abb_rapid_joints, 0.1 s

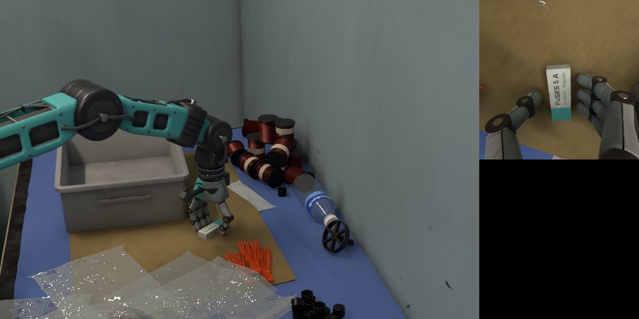R joints -29 78 43 -2 59 -100, 598 324 18, -2 1 -100, -65 76 2, 41, tips 0 -28 122, 19 27 123, 0 27 123, -19 27 123. Camera 402 -1242 877, 15 90 -40, 98 -18 -3
MoveAbsJ [-28.6,77.9,43.4,-2.2,59.1,-99.7], vmax, fine, tool0;
g_MoveTo 40.9;
Set_thumb [0.0,-28.3,121.8];
Set_index [19.3,27.4,123.2];
Set_middle [0.0,27.4,123.2];
Set_ring [-19.3,27.4,123.2];

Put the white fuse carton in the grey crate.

g_MoveTo 29.7;
Set_thumb [0.0,-21.7,121.8];
Set_index [19.3,20.8,123.3];
Set_middle [0.0,20.8,123.3];
Set_ring [-19.3,20.8,123.3];
